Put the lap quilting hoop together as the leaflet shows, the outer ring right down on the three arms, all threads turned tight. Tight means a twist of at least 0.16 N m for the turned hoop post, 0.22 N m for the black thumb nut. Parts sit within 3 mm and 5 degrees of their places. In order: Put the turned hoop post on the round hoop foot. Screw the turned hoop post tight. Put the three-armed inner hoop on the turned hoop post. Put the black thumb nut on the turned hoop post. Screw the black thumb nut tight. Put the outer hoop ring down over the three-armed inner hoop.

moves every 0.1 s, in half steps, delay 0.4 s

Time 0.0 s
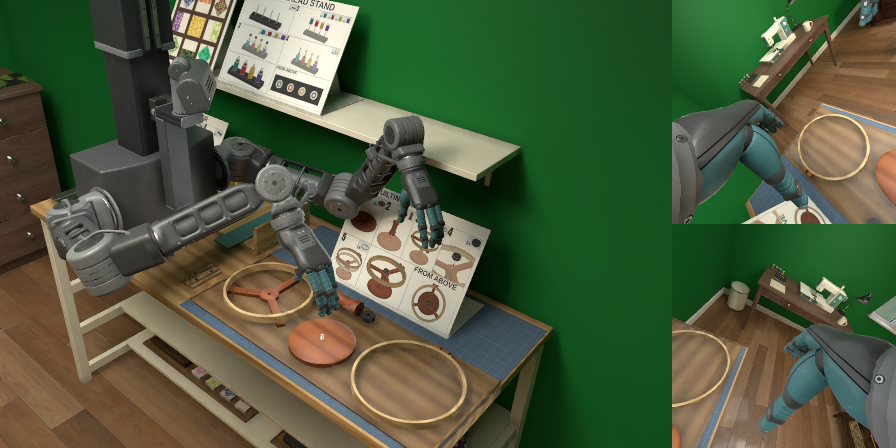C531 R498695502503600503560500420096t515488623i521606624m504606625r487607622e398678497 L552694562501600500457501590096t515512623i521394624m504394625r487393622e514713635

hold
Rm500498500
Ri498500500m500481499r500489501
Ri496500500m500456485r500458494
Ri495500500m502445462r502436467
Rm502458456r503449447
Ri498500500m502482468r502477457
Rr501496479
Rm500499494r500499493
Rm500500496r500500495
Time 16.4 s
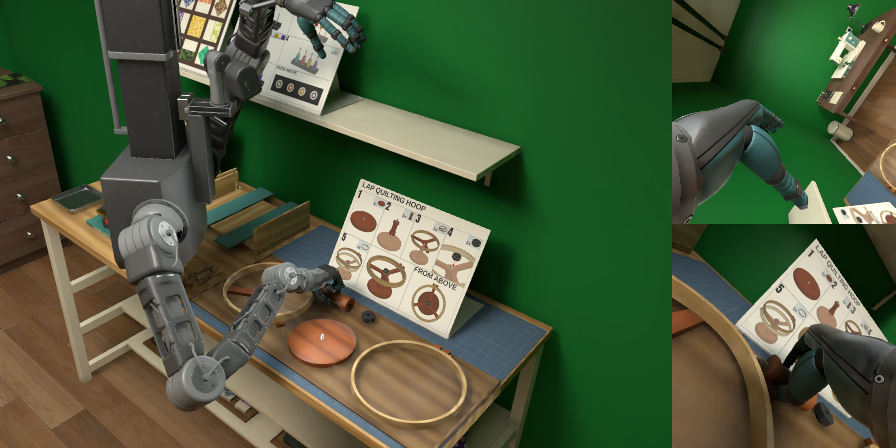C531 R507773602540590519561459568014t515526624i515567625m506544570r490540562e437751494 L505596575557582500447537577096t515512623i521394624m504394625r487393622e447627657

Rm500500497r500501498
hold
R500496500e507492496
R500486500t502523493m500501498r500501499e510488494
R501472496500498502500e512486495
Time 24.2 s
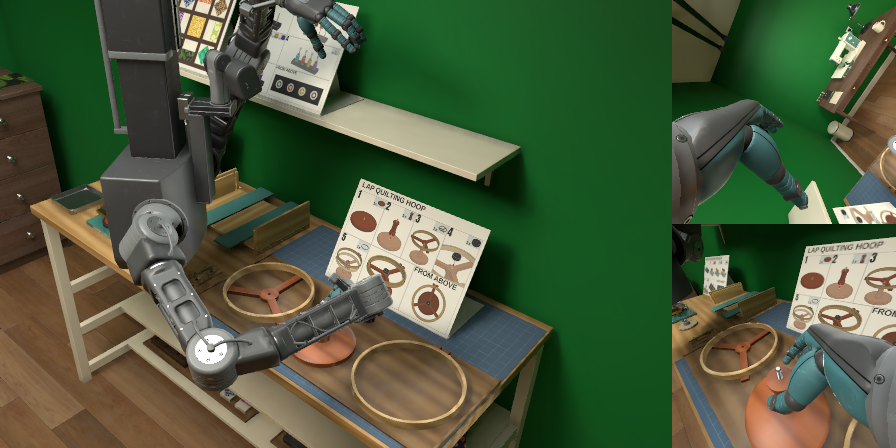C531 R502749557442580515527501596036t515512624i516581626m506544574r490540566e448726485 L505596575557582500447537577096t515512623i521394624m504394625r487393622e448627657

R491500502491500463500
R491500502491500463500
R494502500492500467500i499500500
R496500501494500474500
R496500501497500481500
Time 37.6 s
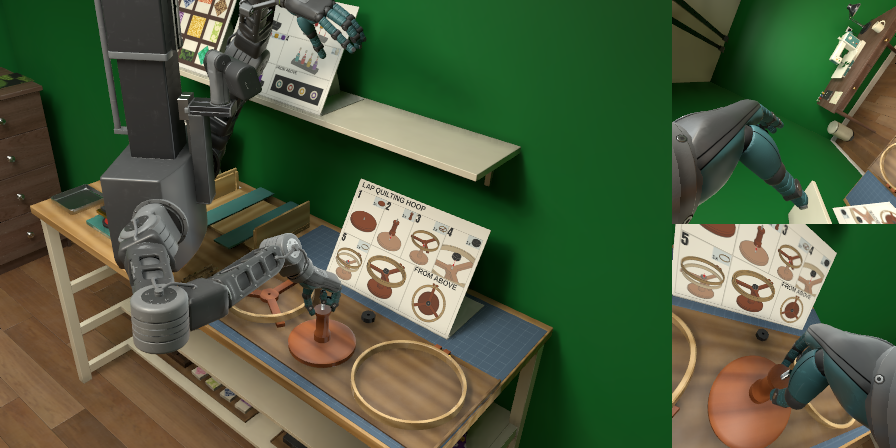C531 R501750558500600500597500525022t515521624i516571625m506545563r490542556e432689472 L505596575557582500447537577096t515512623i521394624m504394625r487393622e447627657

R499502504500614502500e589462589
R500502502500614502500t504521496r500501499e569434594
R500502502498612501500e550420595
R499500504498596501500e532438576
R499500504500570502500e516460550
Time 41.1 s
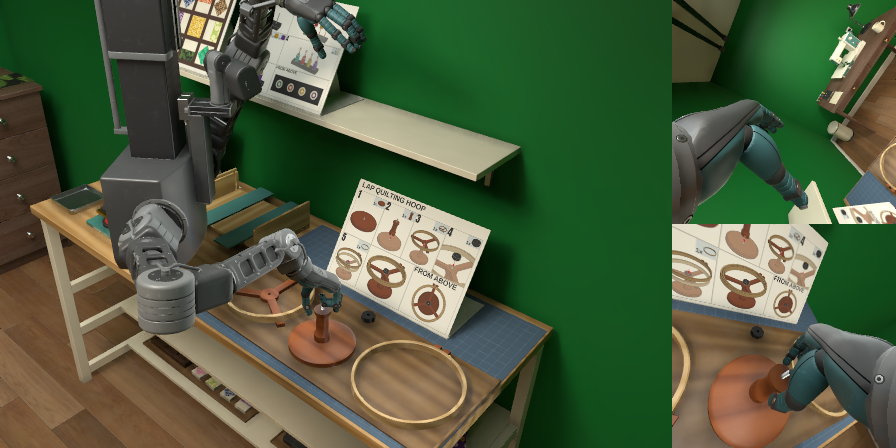C531 R501750558500600499595501530033t515514624i515580626m506544574r490540566e432682474 L505596575557582500447537577096t515512623i521394624m504394625r487393622e447627657

R500500500500422500500e526534504
R500500500500416502500e543538511
R500500502500410502500
R500500502500400500500
R502500500500394500500
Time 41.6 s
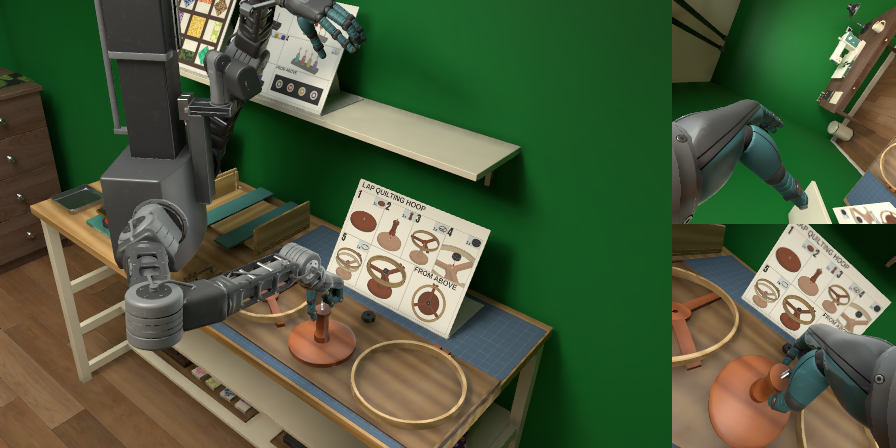C531 R501750558500600500556500583033t515514624i515580626m506544574r490540566e429688471 L505596575557582500447537577096t515512623i521394624m504394625r487393622e447627657

R502500500500390500500e585498548
R501500502500390500500
R501500502500390502500e581492562
R500502500498390501500e576484567
R500500498496390499500e566478566
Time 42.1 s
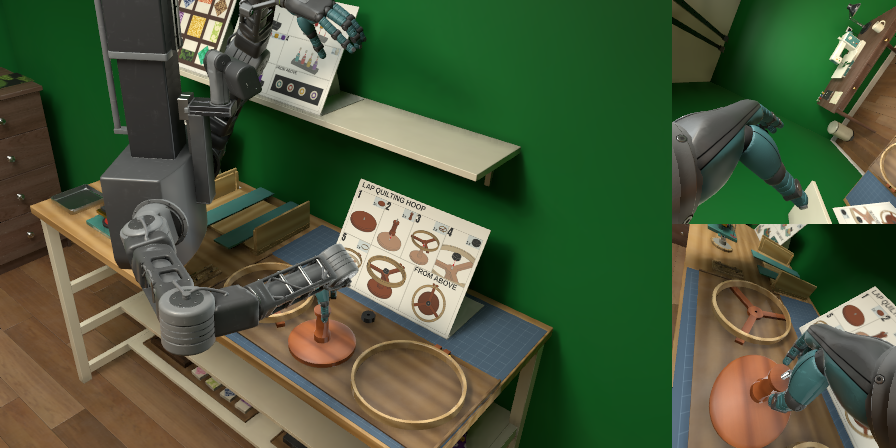C531 R501750557500600500475500597033t515514624i515580626m506544574r490540566e444693477 L505596575557582500447537577096t515512623i521394624m504394625r487393622e447627657

R500500498496390499500
R502500500498390500500e547478559
R502502500498390500500e535444558
R502500499496390499500e524436552
R500498498496404499500e512442540
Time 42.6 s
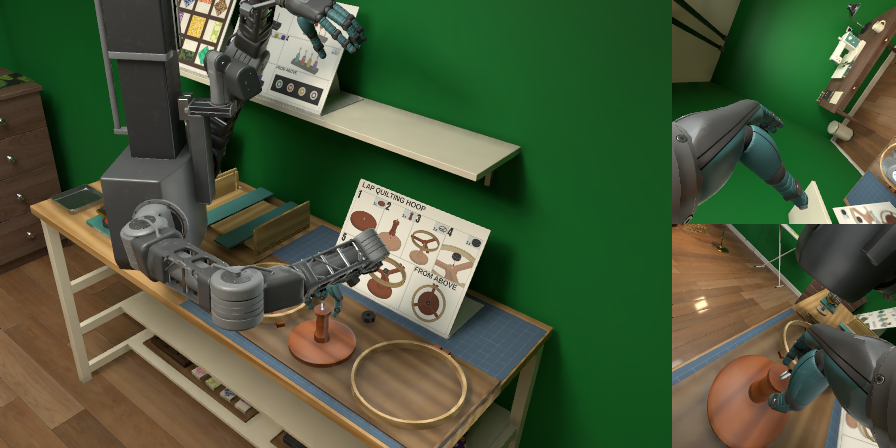C531 R501750558500600501405500532033t515514624i515580626m506544574r490540566e463691493 L505596575557582500447537577096t515512623i521394624m504394625r487393622e447627657

R498500500498444500500
R500500498
hold
hold
R500500500500500500500t500505500i500495500
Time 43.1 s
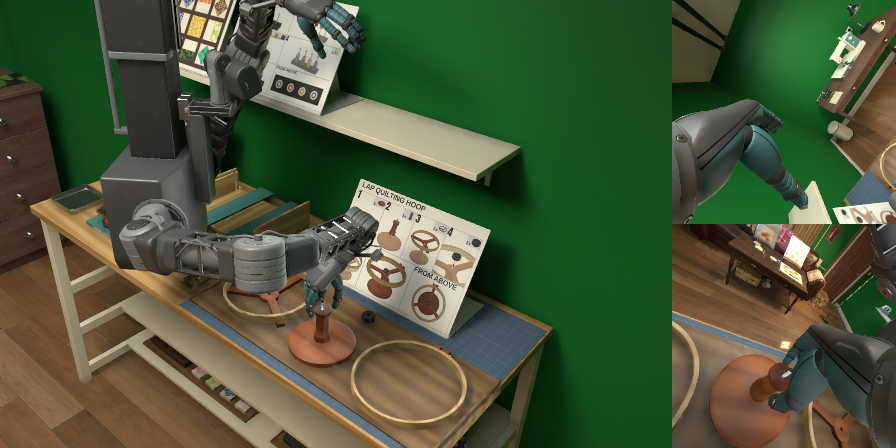C531 R501750558500600501420500440033t515514624i515580626m506544574r490540566e471680506 L505596575557582500447537577096t515512623i521394624m504394625r487393622e447627657

hold
Ri500494500
Rt500504500i500493500
Rt500504500i500498500
Rt500504500
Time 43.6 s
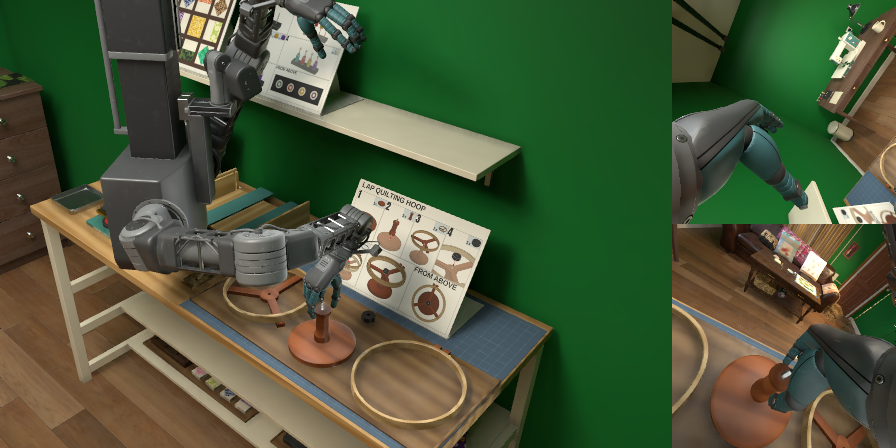C531 R501750558500600500425500434032t515515624i515579626m506544574r490540566e471679507 L505596575557582500447537577096t515512623i521394624m504394625r487393622e447627657

Rt500501500i500495499
Rt501508498i502486497m500500499r500500499
Rt501515497i502479495m500500497r500500497
Rt502519495i503476494
R501498502500504500500m500500497r500500497
R501498502500518500500m500500497r500500497e500494502
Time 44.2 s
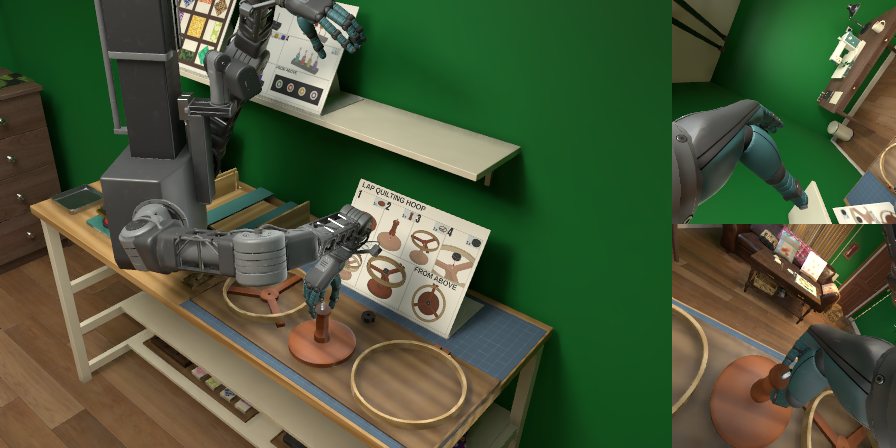C531 R501750558500600500425500434024t515521625i515575626m507544574r490540566e471679507 L505596575557582500447537577096t515512623i521394624m504394625r487393622e447627657

R501500502500540500500m500500497
R502500500500572498500m500500497r500500497
R502500500500598498500e482514466
R502502500500610498500t501518496m500500497r500501497e470508455
R502502500502612499500
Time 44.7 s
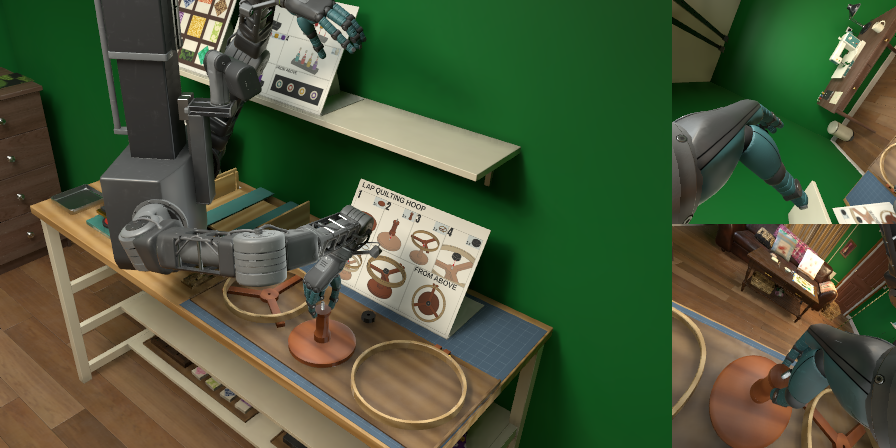C531 R501750558500600500422500438021t515522624i515572625m507544570r490540562e471679507 L505596575557582500447537577096t515512623i521394624m504394625r487393622e447627657

R502500500502612499500e451508440
R502502500502612500500m500501498r500501498
R502502500502612499500e430506433
R500500500500612498500
R500502498500612498500e416502440
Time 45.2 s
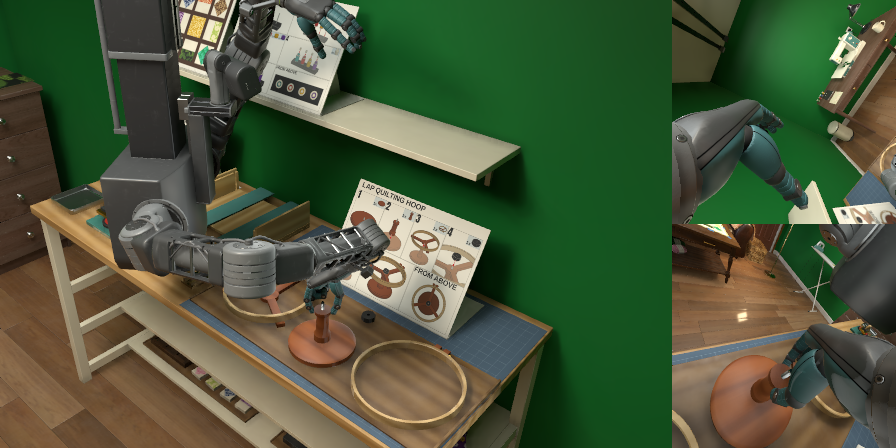C531 R501750558500600500401500515022t515522624i515572625m507544565r490541558e466681498 L505596575557582500447537577096t515512623i521394624m504394625r487393622e447627657

R502502499502610499500
R500500498502608499500e415498454
R501502496500602498500
R502502499500590498500
R500500498500578498500
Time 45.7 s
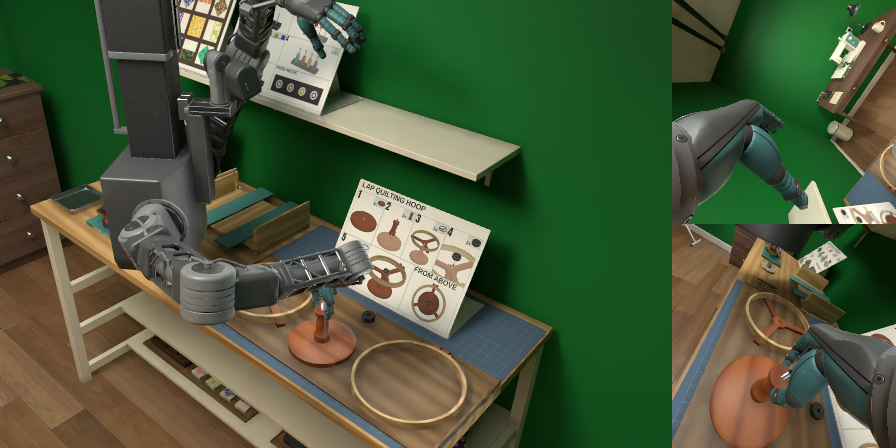C531 R501750558500600499460501592022t515521624i515572625m507545563r490542556e448682482 L505596575557582500447537577096t515512623i521394624m504394625r487393622e447627657

R500502498500570498500e466504487
R500502498500568498500e474518487
R500502498500570500500e488528491
R500502498498570500500e500528494
R500502498498574500500e515530500
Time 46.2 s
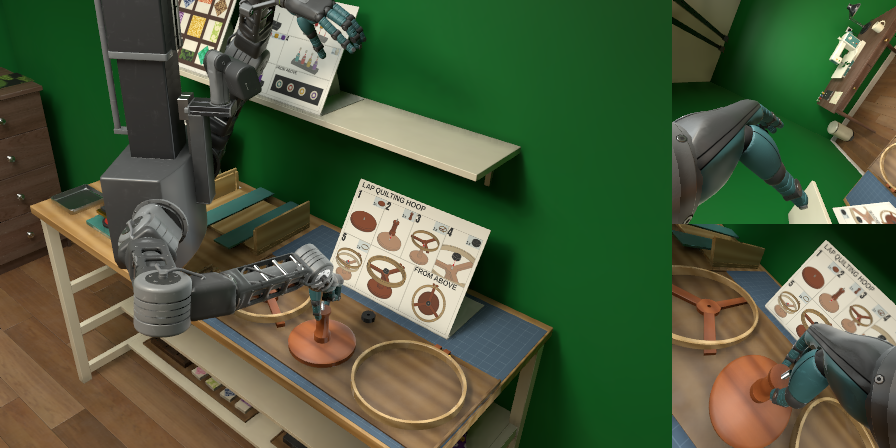C531 R501750558500600500543500590022t515521624i515572625m507545563r490542556e431682473 L505596575557582500447537577096t515512623i521394624m504394625r487393622e447627657

R500502498500582498500
R500502498500590498500
R500502500500598498500
R500502500500604500500t500520495i503479494m500500499r500501500
R500502500500608500500
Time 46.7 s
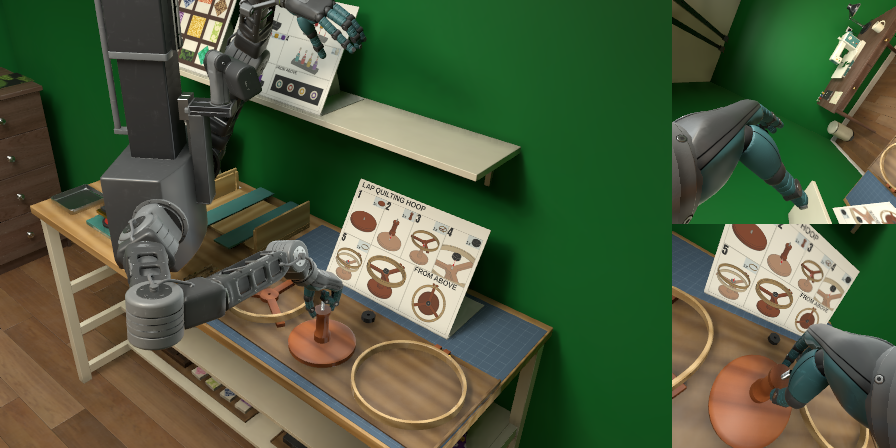C531 R501750558499600500588501547022t515521624i515572625m507545563r490542556e429688472 L505596575557582500447537577096t515512623i521394624m504394625r487393622e447627657

R500502500498610500500e606476579
R500502502498610500500
R500502502500610502500t503520496i502480495e579466586
R500502502500610502500e559434591
R498502501498606501500t505520496e541420591
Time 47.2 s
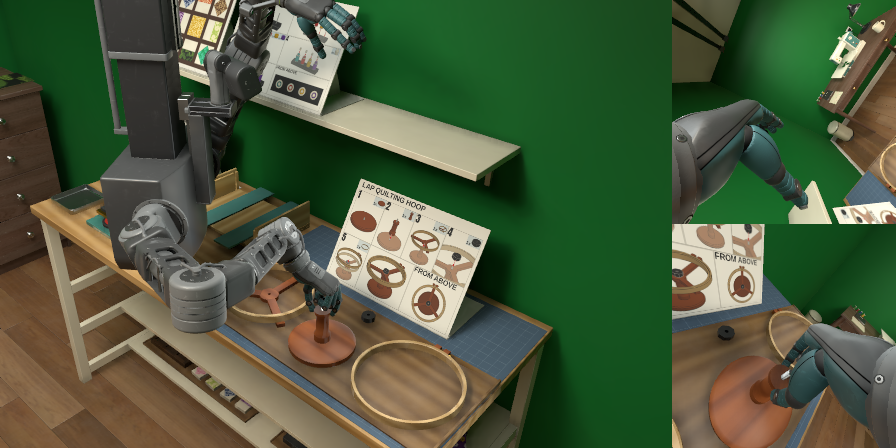C531 R501750558500600501592501462022t514521624i515571625m507545563r490543556e449684482 L505596575557582500447537577096t515512623i521394624m504394625r487393622e447627657

R498500501498580501500e524448562
R498500501500550500500e511472536
R498502501500534500500e506480524
R500502502500530502500e505482522
R499502504501528502500e504476526
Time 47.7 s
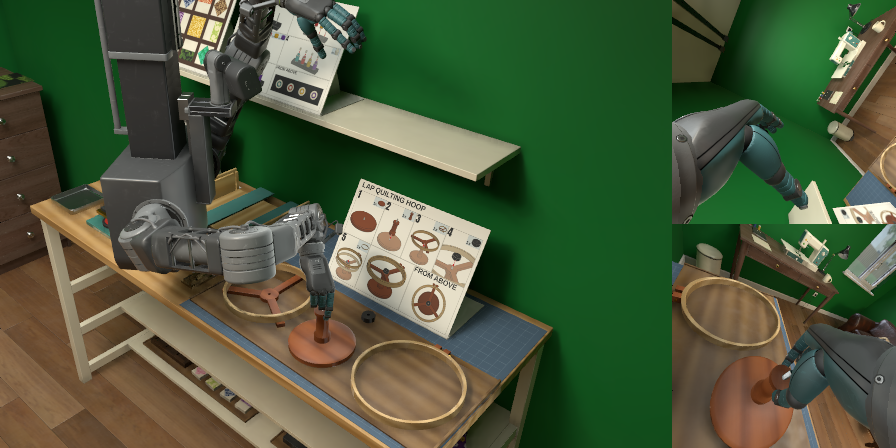C531 R501750558500600500519500402022t512521624i515572626m507545563r490543556e467672504 L505596575557582500447537577096t515512623i521394624m504394625r487393622e447627657

R499502504501528502500e491424562
R500502502500530500500t505519495e481400584
R500500500500524498500e481430565
R500500500502512500500
hold
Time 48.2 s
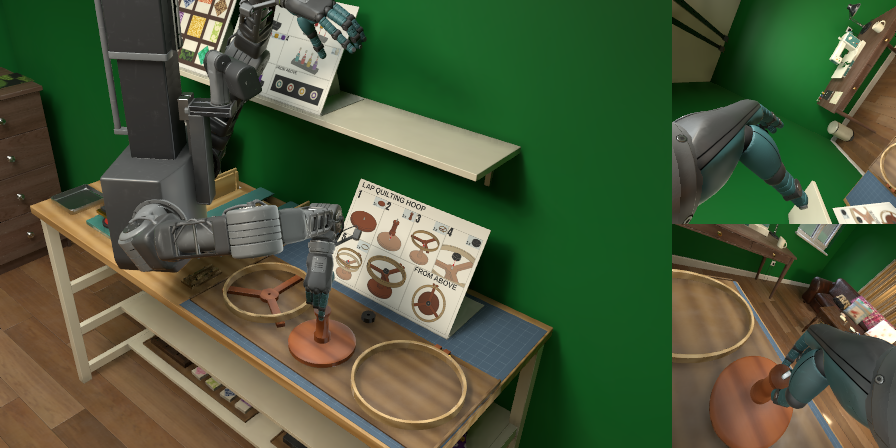C531 R501750558500600500484500401022t514522624i515572626m507545563r490543556e469666511 L505596575557582500447537577096t515512623i521394624m504394625r487393622e447627657

hold
Rt502518496i503480495
R502500500500498500500t501509498i501490498
R501500502500496500500t500499500i500501500
R501500502500492500500t500498500i500502500
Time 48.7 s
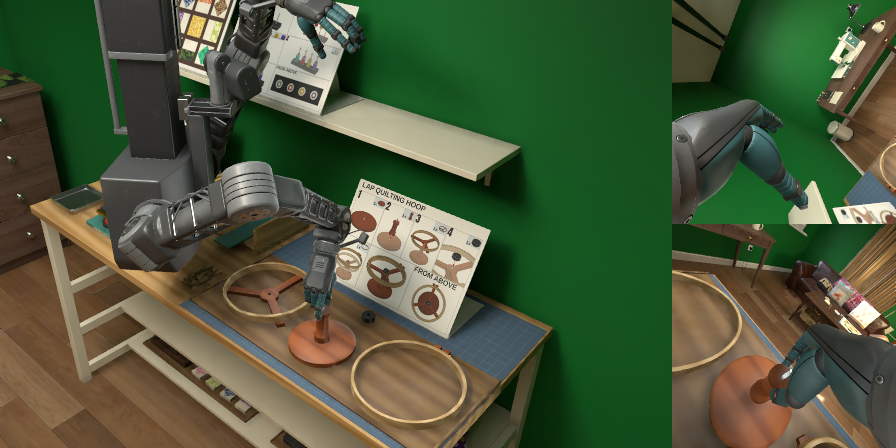C531 R501750558500600500468500405022t516521624i515572626m507545563r490543556e466652523 L505596575557582500447537577096t515512623i521394624m504394625r487393622e447627657

R500500500500490500500t500496500i500504500
R500500500500478500500t500492500i501507500m500499503r500499503
R500500500500460500500t500494500m500499506r500499505
R500500500500432500500i500503499r500499505
R498500500500406500500m500500506r500499506e481514437
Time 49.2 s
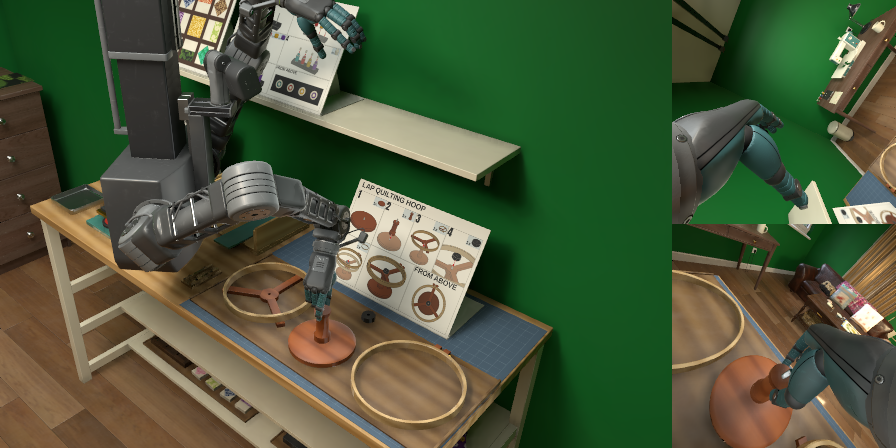C531 R501750558499600500472500404025t516520624i514575626m507545563r490543556e466652523 L505596575557582500447537577096t515512623i521394624m504394625r487393622e447627657

R498500500500394500500i500499500m500500506r500499505e482556394
R500500498500392500500r500499504e471574379
R500500498500392500500e452574380
R500500500500392500500e435578382
R498502500500394500500m500500501e419586389
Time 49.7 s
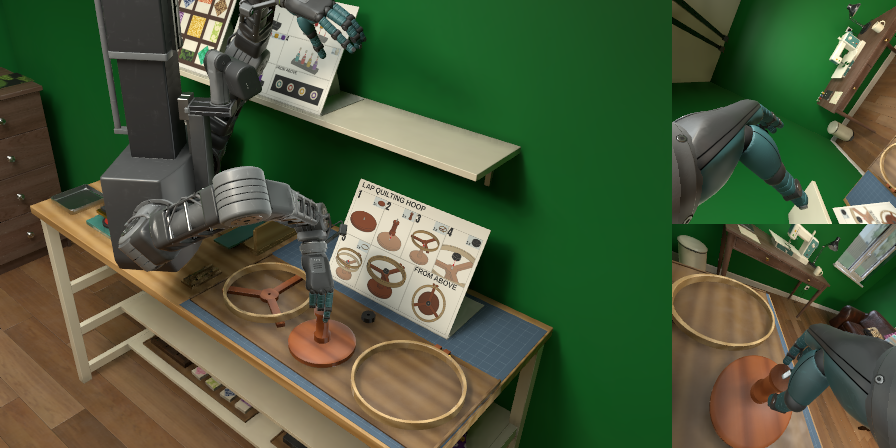C531 R501750558499600500529500404034t516513624i515580625m507544570r490541563e462651517 L505596575557582500447537577096t515512623i521394624m504394625r487393622e447627657

R500502498500396500500
R500500498500400500500
R500498498502404500500
R500502500502412500500
R500502500502418500500
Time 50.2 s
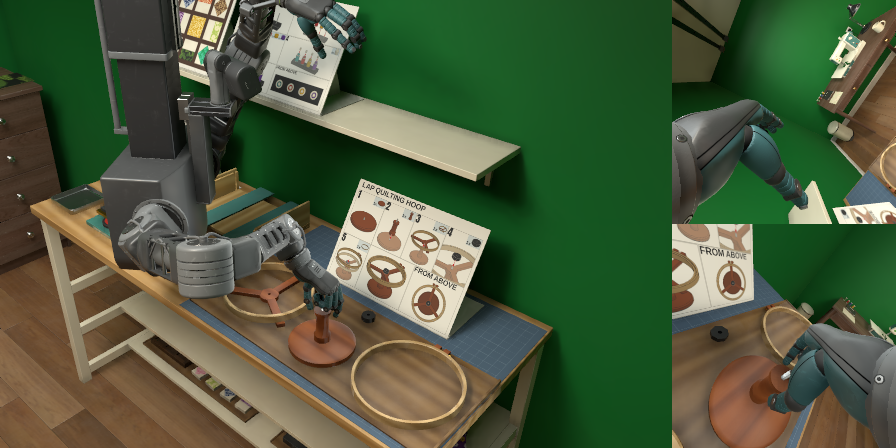C531 R501750558499600499596500471034t515513624i515580626m507544574r490541566e449671486 L505596575557582500447537577096t515512623i521394624m504394625r487393622e447627657

R500502498501424502500
R500500498501426502500
R502498500502426500500e499522496
R502498500502426500500e513532499
R500500500500422500500e522534502
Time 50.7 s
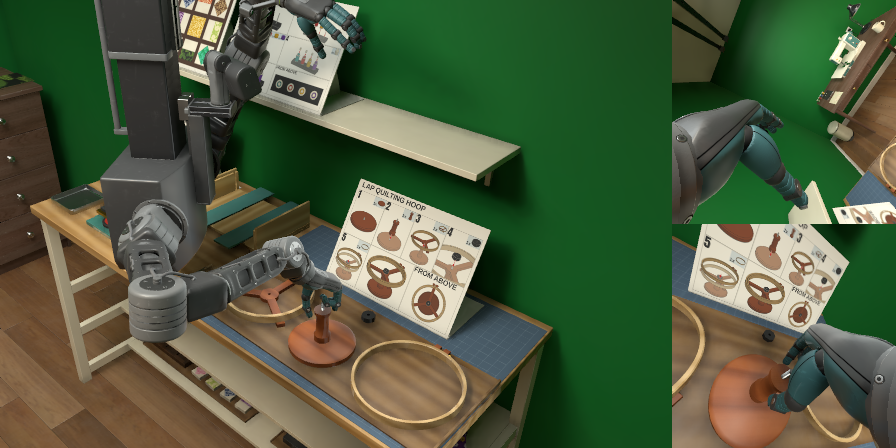C531 R501750558500600499587500550034t515513624i515580626m507544574r490541566e430684473 L505596575557582500447537577096t515512623i521394624m504394625r487393622e447627656

R500500500500416500500e539534510
R500500500500410500500
R500502500500402500500
R501500502500394500500
R501500502500390502500
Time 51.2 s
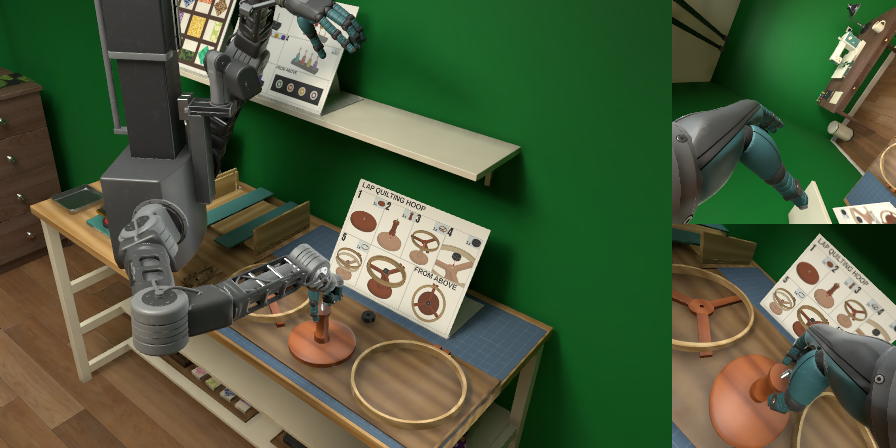C531 R501750558500600500536500593034t515513624i515580626m507544574r490541566e430690472 L505596575557582500447537577096t515512623i521394624m504394625r487393622e447627657

R501500502500390502500e587498557
R500502500498390500500
R500500500498390500500e573482564
R500500500498390500500
R502500499496390499500e557484562
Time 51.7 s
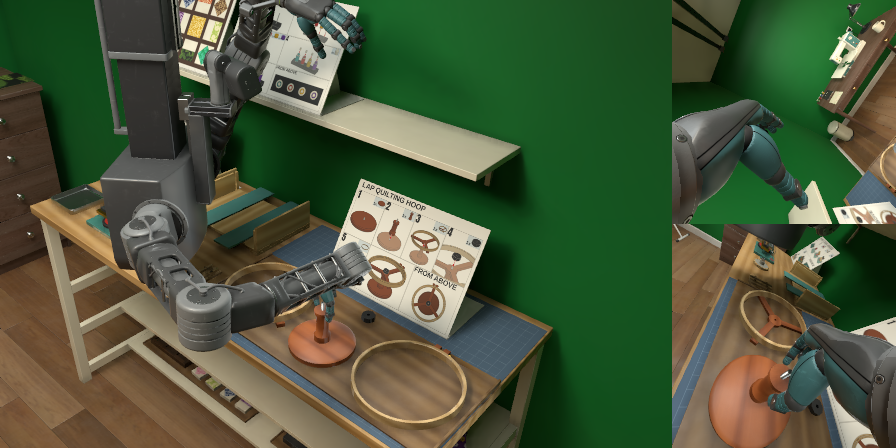C531 R501750558500600501448500585034t515513624i515580626m507544574r490541566e448694480 L505596575557582500447537577096t515512623i521394624m504394625r487393622e447627657

R502502499496392499500e548468562
R502500499496390499500e535438558
R500500498496390499500e524438552
R500500498496400499500e513448538
R500500500498440500500
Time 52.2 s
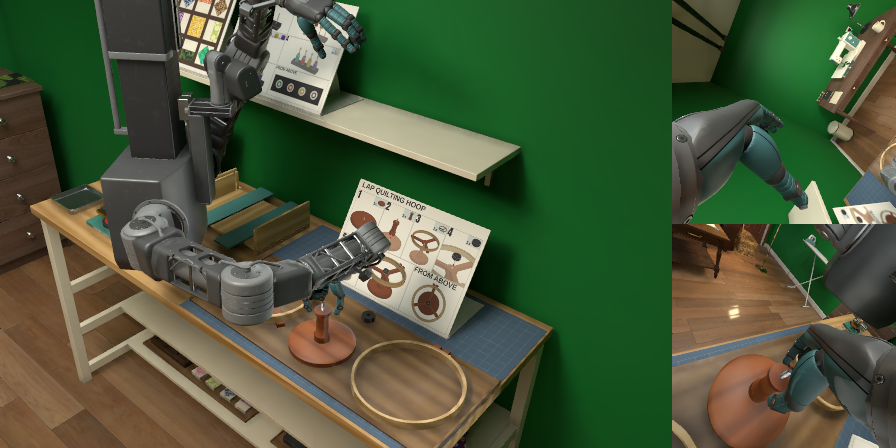C531 R501750558500600502400500503034t515513624i515580626m507544574r490541566e466692495 L505596575557582500447537577096t515512623i521394624m504394625r487393622e447627657

R500498500
R500500498500498500500
hold
R500500500
hold
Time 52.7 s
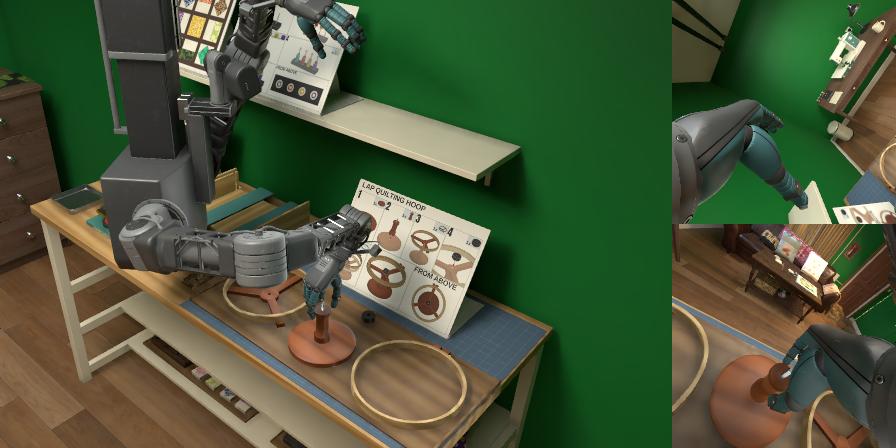C531 R501750558500600500426500433034t515513624i515580626m507544574r490541566e472680507 L505596575557582500447537577096t515512623i521394624m504394625r487393622e447627657

Rt500501501i500499500
Rt500505501i500495500
Rt500505500
Rt500505500i500495500
Rt500505500i500494500
Rt499504500i500499500
Rt499504500
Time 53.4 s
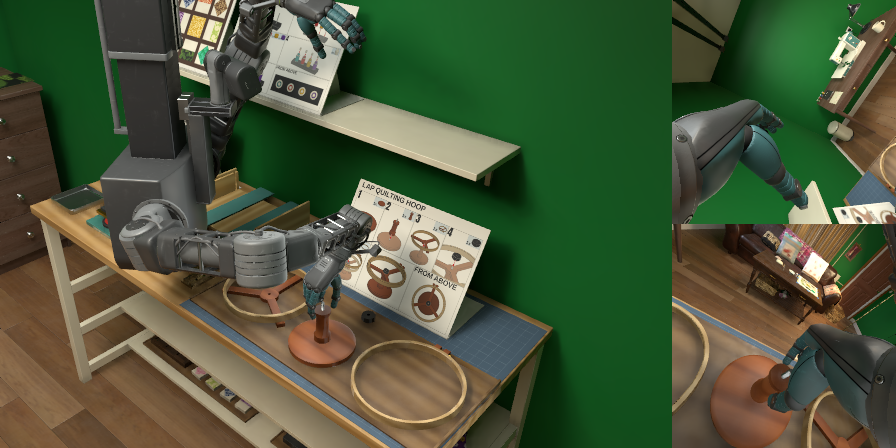C531 R501750558500600500426500433032t516514625i515579626m507544574r490541566e471680506 L505596575557582500447537577096t515512623i521394624m504394625r487393622e447627657

Rt500504499i501494499
Rt501511497i502485497m500500497r500500498
Rt501518496i502478495r500500497
Rt501519495i502478494m500500497
R500500500500508500500t501520495m500500497r500500497
R500500502500524500500m500500497r500500497e500500500
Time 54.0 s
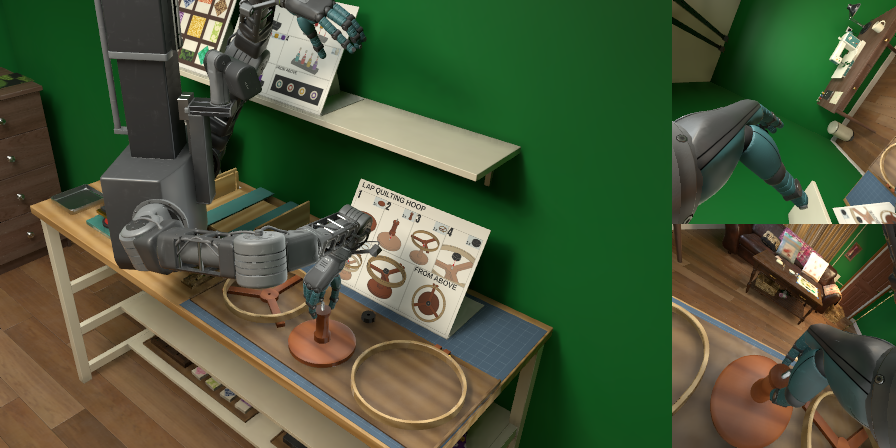C531 R501750558500600500426500433023t515521625i515575626m507544574r490541566e471680506 L505596575557582500447537577096t515512623i521394624m504394625r487393622e447627657

R500500502500554500500t502519495i503479495m500500497
R500500500500584500500m500500497r500500497e487506478
R500502500502604500500
R500502500500610498500m500500497r500501497e470510455
R500502500500610498500
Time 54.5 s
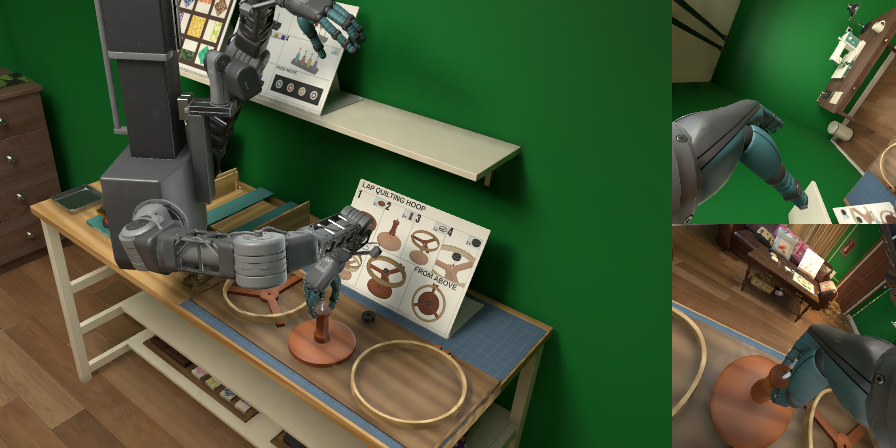C531 R501750558500600500421500438021t515522624i515573625m507544569r490541561e471680506 L505596575557582500447537577096t515512623i521394624m504394625r487393622e447627657

R500502502502610499500m500500497e451506442
R500502500502610500500m500501498r500501499
R500502500500610500500e428504434
R500502500500610498500
R500502500500610498500e412502439
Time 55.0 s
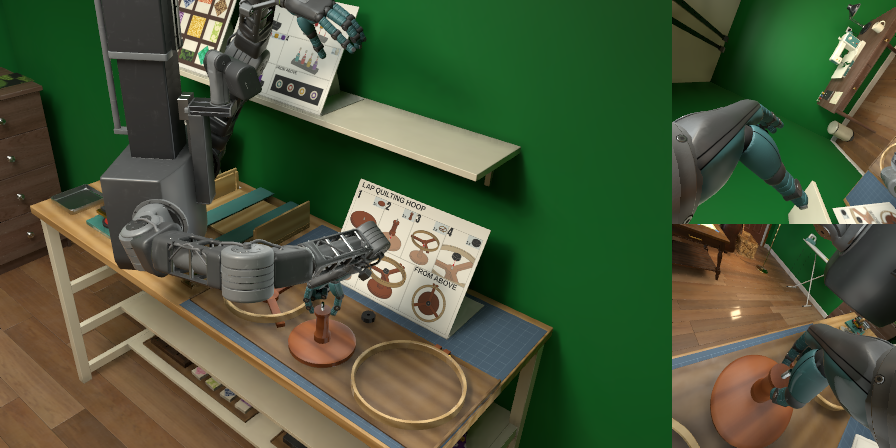C531 R501750558500600499403501522021t516522624i516573625m507544565r490541557e465682497 L505596575557582500447537577096t515512623i521394624m504394625r487393622e447627657

R500502500500608498500
R500502498500604498500e420498459
R500502498500596498500
R500502500500582498500
R502502500500572498500
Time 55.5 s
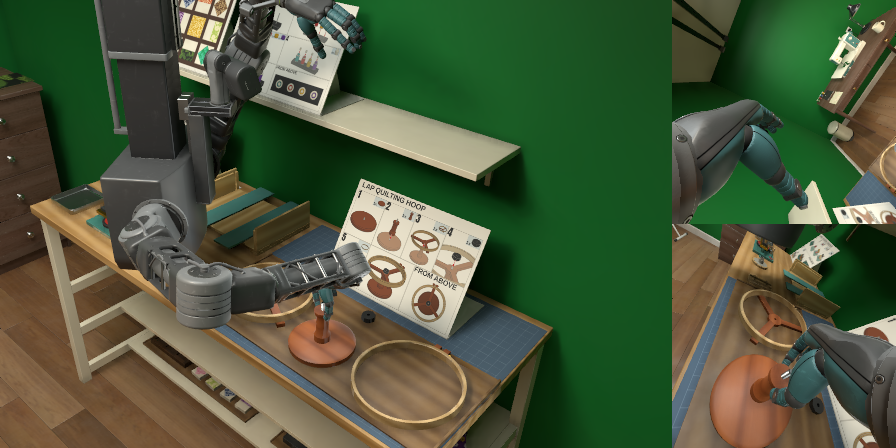C531 R501750558500600499467501594022t516522624i516572625m507545563r490542556e446683480 L505596575557582500447537577096t515512623i521394624m504394625r487393622e447627657

R502502499500570500500
R500502498500570500500e480512491
R500502498500570500500e491524494
R500502500500570500500e505532497
R502502500498578500500e524522504
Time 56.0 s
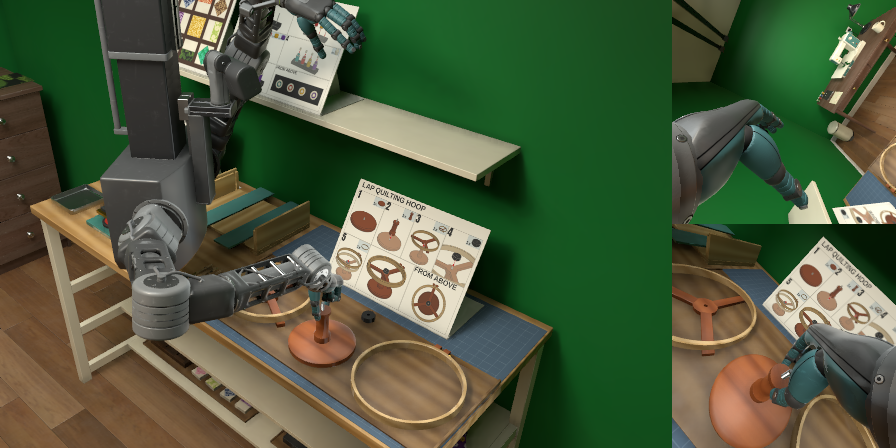C531 R501750558500600500546500589022t516521624i516572625m507545563r490542556e431683473 L505596575557582500447537577096t515512623i521394624m504394625r487393622e447627657

R502502500499586498500
R502502500500592498500
R502502500500600500500t503521495i502481495r500501499
R502502500500606500500e603468559
R502502500498608500500
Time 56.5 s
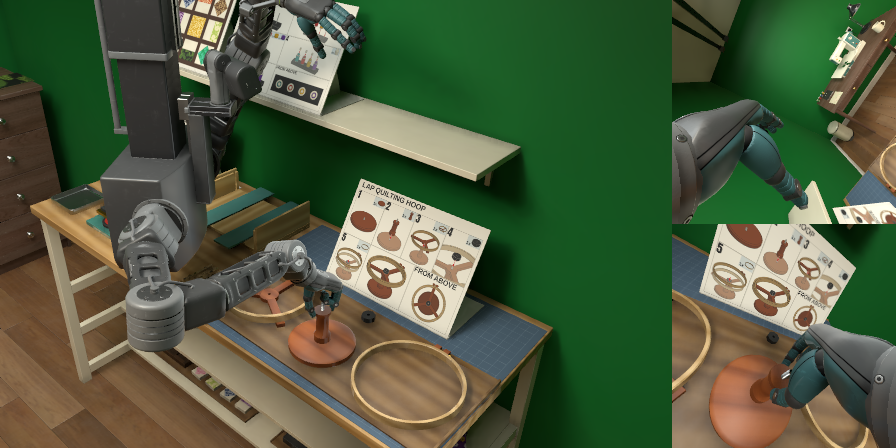C531 R501750558499600500590501544022t516521624i516572625m507545563r490542556e430688472 L505596575557582500447537577096t515512623i521394624m504394625r487393622e447627657

R502502500498610500500e603474582
R502502500498612500500
R500502502498612501500e576464590
R500502502500612502500e555436590
R500500502498598501500e538438580
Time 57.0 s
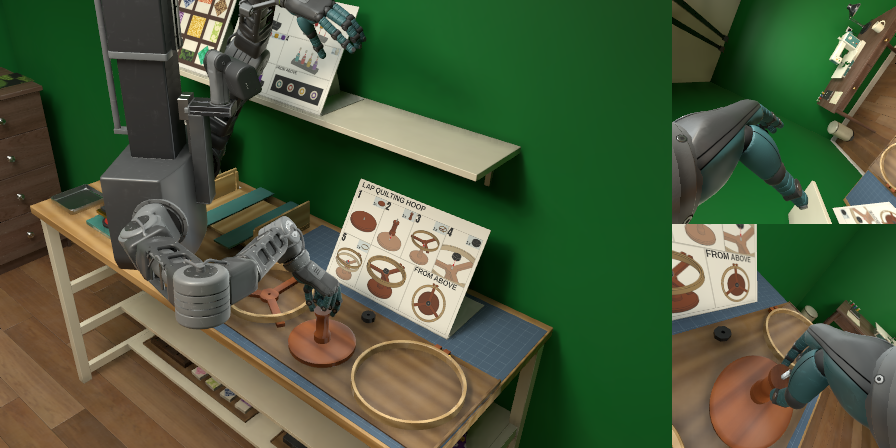C531 R501750558500600501590500456022t516521624i516572625m507545563r490543555e450683483 L505596575557582500447537577096t515512623i521394624m504394625r487393622e447627657

R500500502498570501500e521458555
R500500502500546502500e510474534
R500500500500536502500t505520496
R499502504500534502500e504466534
R499502504500534502500e490410572
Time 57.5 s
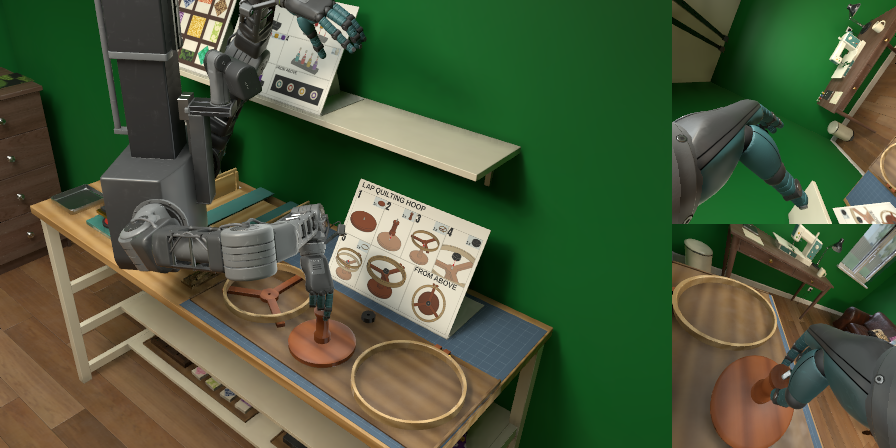C531 R501751558501600500515500401022t515521624i516572625m507545563r490543555e467672504 L505596575557582500447537577096t515512623i521394624m504394625r487393622e447627657

R500502500500532500500e480394586
R502500499500522500500e485436558
hold
hold
hold
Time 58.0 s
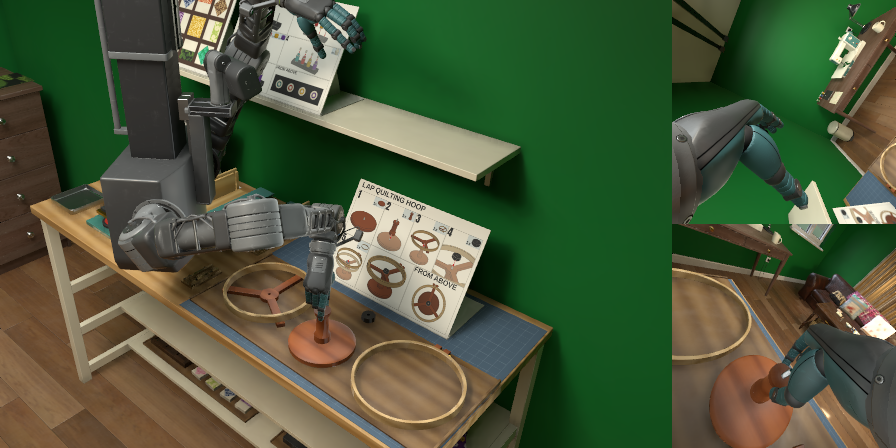C531 R501751558500600500479500402022t517522624i516573625m507545563r490543555e468661515 L505596575557582500447537577096t515512623i521394624m504394625r487393622e447627657

R500500500500498500500t502514497i501485497
R500500500500494500500t500504499i500496499
R500500500500492500500t500499500i500501500
R500500500500490500500t500497500i501503500
R500500500500478500500t500494500i501505500m500500501r500500501
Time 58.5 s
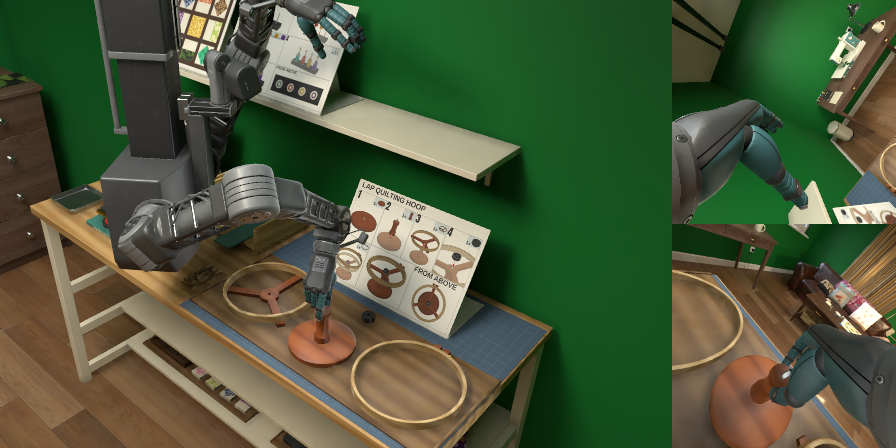C531 R501751558500600500470500405022t517522624i516573625m507545563r490543555e466653522 L505596575557582500447537577096t515512623i521394624m504394625r487393622e447627657

R500500500500460500500t499492500i500507500m500499505r500498505
R500500500500432500500t498495500i499504500m500500506r500499505
R500500500500406502500i499501500m500500506r500499505e481516437
R500500500500394502500t499500500m500500506r500499505e479552398
R500500500500392500500r500499505e468570381
